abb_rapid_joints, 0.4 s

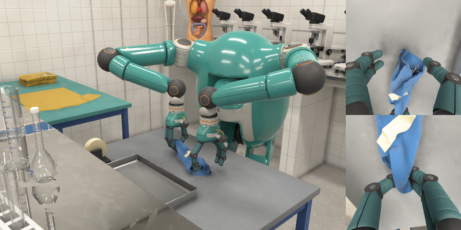R joints 99 62 -93 141 -109 74 -47, 303 -139 26, 1 0 -100, 87 -49 0, 0, tips 0 -9 147, 12 3 147, -12 4 148. L joints 107 44 -91 113 -95 73 64, 402 40 38, 0 0 -100, 88 -48 0, 80, tips 0 49 145, 12 -48 147, -12 -48 147. Torso joints 416. Base. Camera 1352 458 556, -82 -48 -31, -50 86 -1
T_ROB_R: MoveAbsJ [98.7,61.8,-93.4,140.7,-109.2,73.7,-47.2], vmax, fine, tool0;
T_ROB_R: g_MoveTo 0.0;
T_ROB_R: Set_thumb [0.0,-9.3,146.6];
T_ROB_R: Set_index [11.5,3.0,147.4];
T_ROB_R: Set_middle [-11.5,4.0,147.9];
T_ROB_L: MoveAbsJ [107.2,44.2,-91.1,113.1,-95.1,72.9,64.1], vmax, fine, tool0;
T_ROB_L: g_MoveTo 80.0;
T_ROB_L: Set_thumb [0.0,49.0,145.4];
T_ROB_L: Set_index [11.5,-48.1,146.6];
T_ROB_L: Set_middle [-11.5,-48.1,146.6];
Set_torso [416.1];
Set_base [0.0,0.0,0.0];

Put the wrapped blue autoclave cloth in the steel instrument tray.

T_ROB_R: MoveAbsJ [98.5,61.6,-93.6,140.5,-109.3,73.6,-47.3], vmax, fine, tool0;
T_ROB_R: Set_thumb [0.0,5.4,139.7];
T_ROB_R: Set_index [11.5,-7.1,142.7];
T_ROB_R: Set_middle [-11.5,-7.1,142.4];
T_ROB_L: MoveAbsJ [107.5,43.4,-89.9,112.2,-92.7,72.2,57.4], vmax, fine, tool0;
T_ROB_L: g_MoveTo 83.8;
T_ROB_L: Set_thumb [0.0,50.1,145.4];
T_ROB_L: Set_index [11.5,-50.1,146.6];
T_ROB_L: Set_middle [-11.5,-50.1,146.6];
Set_base [0.1,-0.1,0.0];
